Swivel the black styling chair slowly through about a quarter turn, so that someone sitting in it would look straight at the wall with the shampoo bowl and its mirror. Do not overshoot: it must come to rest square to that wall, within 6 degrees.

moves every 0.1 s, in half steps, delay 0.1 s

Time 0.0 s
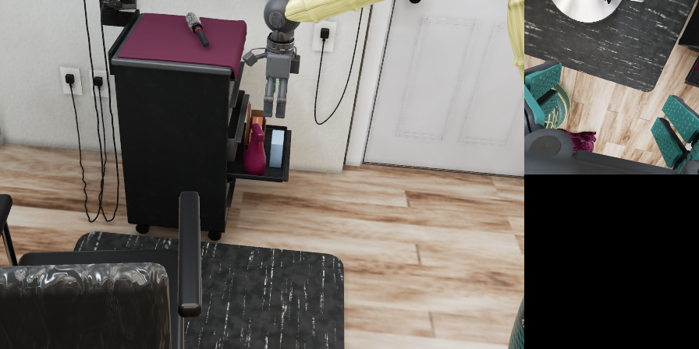C535 R520681572500600500507500600112e623575530

hold
R493500488
R481500469501500504500
R466500443501502507500
R453498420502502509500
R447500409503502510500
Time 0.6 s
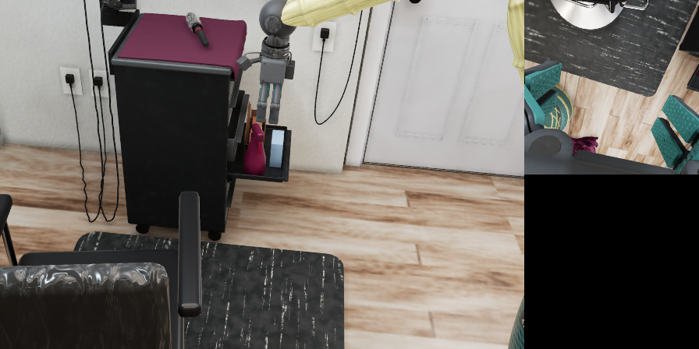C535 R515681563496600500508500600112e621575526

R443500407501502512500
R445498409501502512500
R445498409500502510500
R443500407500502510500
R445500409501502512500
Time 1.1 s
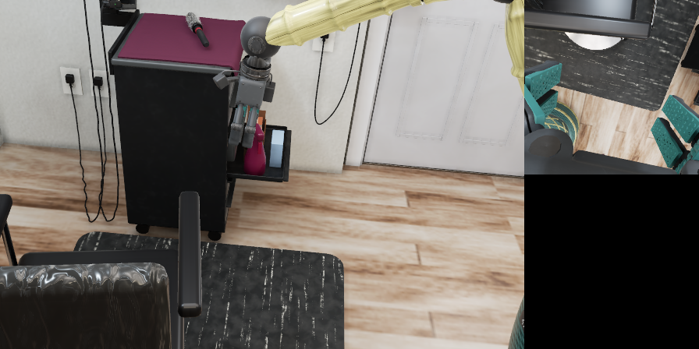C535 R500681538487599502510499599112e614574511

R446500410500502513500
R445498409500502513500
R445500409501502512500
R445502409501502512500
R445500409501500512500
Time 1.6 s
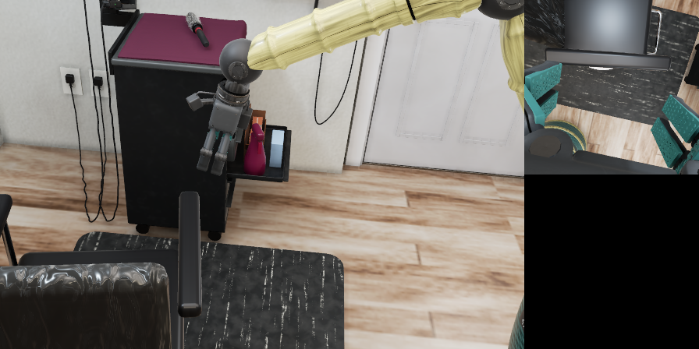C535 R485681512477597504513499599112e607576496

R446498410501500512500
R445500409501502512500
R445500409501502512500
R445500409500502513500
R444500412500502513500
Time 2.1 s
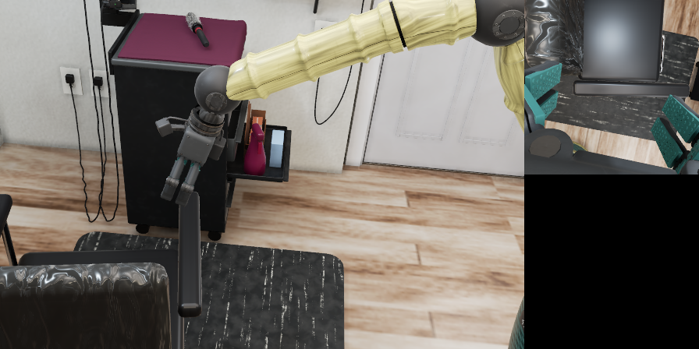C535 R470681487467594506514499599112e600580479

R444498412501502512500
R445500409501502512500
R445500409501502512500
R446502410501500512500e471532466
R452500421500500510500e474526492
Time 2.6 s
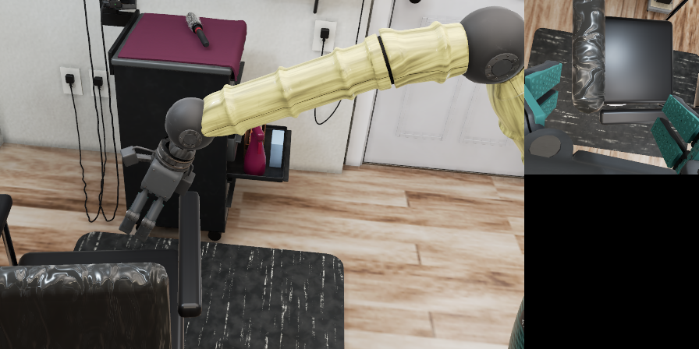C535 R455681462458591508516499599112e593588461

R463500443499502508500e478518502
R479498466501500507500e487510503
hold
R499498498
hold
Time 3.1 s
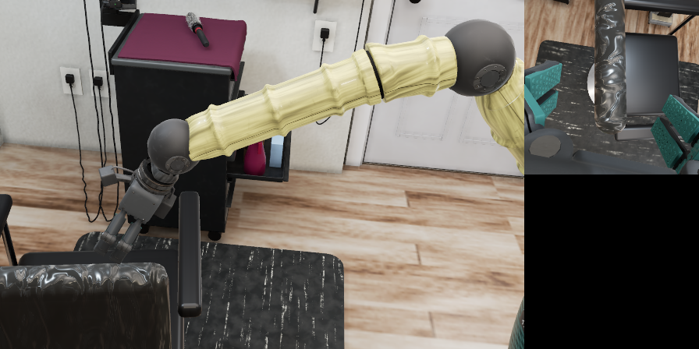C535 R448682451454588508517500599112e588593460

hold
R487512503498496491500
R464528505498488478500
R450548511500484470500
R453556511500482467500
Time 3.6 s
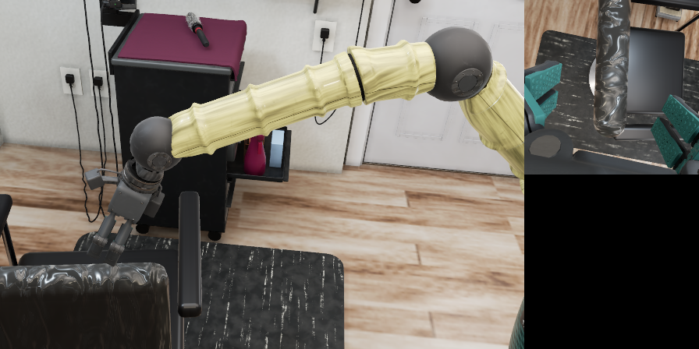C535 R443685451463593505511499599112e582598464

R461556508498482468500
R466560506498482468500
R474566505498482468500
R482566503498484468500
R491564502497488477500
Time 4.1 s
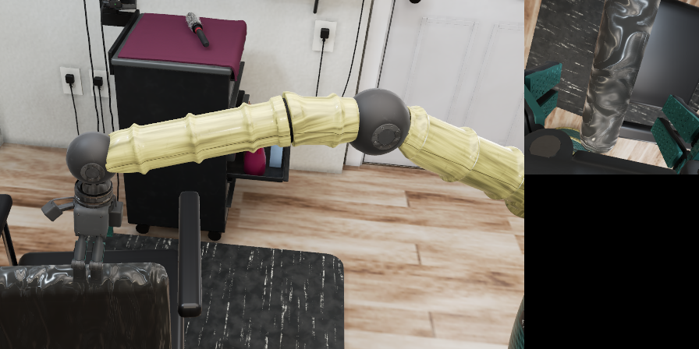C535 R434702453493600501493499600112e559631472

R497562500
R502554499
R503546500500500500492
R500542500
R500532500500500500484
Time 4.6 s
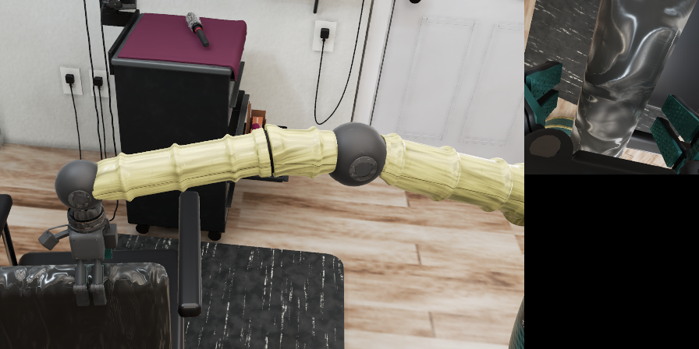C535 R433717453500600500489500599106e552648472

R502516499
R502506499501500502491
hold
R500500500500500500492
hold
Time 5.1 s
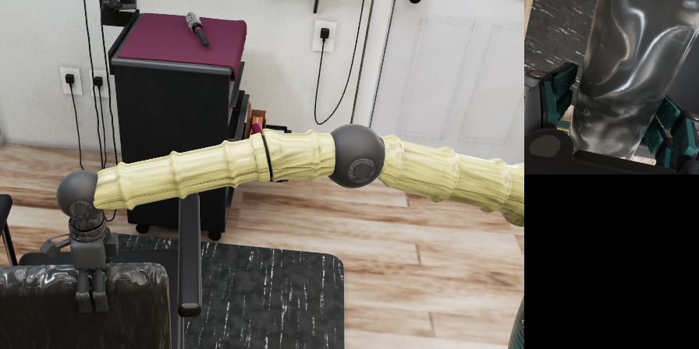C535 R433721453500600500489500599084e551649472

R500500500500500500492
hold
R500500500500500500490
R503500500500498500500
R507500502500496500500
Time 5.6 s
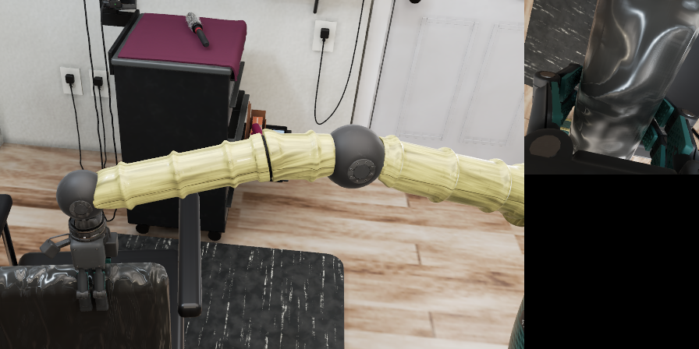C535 R433721453500600500489500599078e551650472

R512500506500492500500
R519500508500488500500
R524500512500486500500
R528500514500482500500
R529500515502482499500
